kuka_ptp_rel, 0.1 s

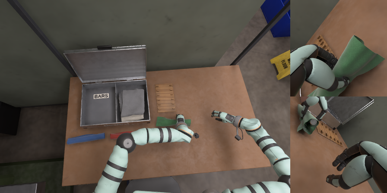R joints 102 106 -118 97 -13 44 71, 493 -416 911, 23 26 -94, 63 70 34, 19, tips 13 23 105, 18 55 105, 4 55 106. L joints 110 3 -86 73 87 -92 122, 489 -200 882, 0 0 -100, -100 10 0, 13, tips 13 -27 104, 18 -51 105, 3 -53 106. Torso joints 181. Base. Camera 304 27 1891, 34 -3 -94, -9 -100 0

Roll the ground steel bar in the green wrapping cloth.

R: GRIP(19.7)
L: GRIP(0.0)
L: SET_thumb({thumb_x -0.2, thumb_y 2.6, thumb_z 0.5})
L: SET_index({index_x 0.4, index_y -1.9, index_z 0.8})
